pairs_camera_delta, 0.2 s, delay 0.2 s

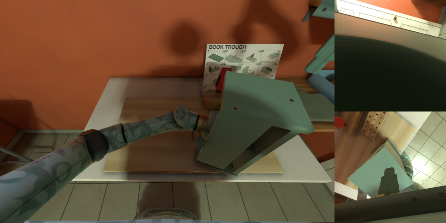R 287 -89 245, 0 64 77, 70 55 -45, 0. L 246 78 400, 94 26 -22, 0 65 76, 15. Base. Head 0 50. Camera 557, 0 -64 -77

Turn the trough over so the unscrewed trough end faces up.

R: position x=+1 y=+20 z=+24 rotation rx=+0.0 ry=+0.0 rz=+0.1 | L: position x=+0 y=+2 z=+1 rotation rx=-0.3 ry=+0.0 rz=+0.0 grip=-15 | base forward=+0 left=+0 turn_left=+0.0
